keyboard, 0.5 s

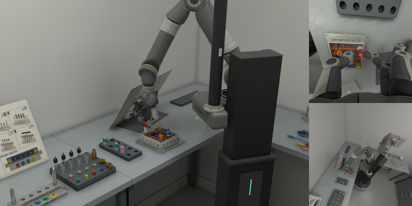R -34 864 1902, -5 100 4, -74 -7 67, 15, tips 0 -20 175, 30 103 173, 0 18 177, -30 96 176. Camera 976, 0 37 93, 100 -1 0

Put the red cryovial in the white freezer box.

> d2 f7 w2 e1 x14
